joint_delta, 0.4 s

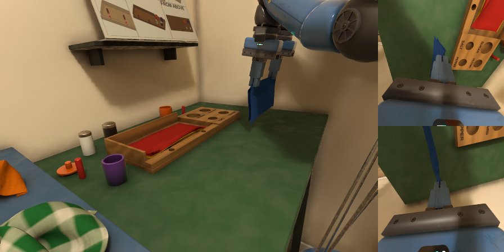R joints 10 -8 128 1 -109 81, 395 -265 164, 18 -1 -98, 98 0 18, 2. L joints -47 11 106 -8 -109 -46, 395 -82 163, 18 -1 -98, 98 0 18, 2. Torso joints 741. Base. Camera 170 531 249, 59 -74 -33, -79 -61 -6

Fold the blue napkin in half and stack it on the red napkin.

R338505508472545648499 L594426609475521395499
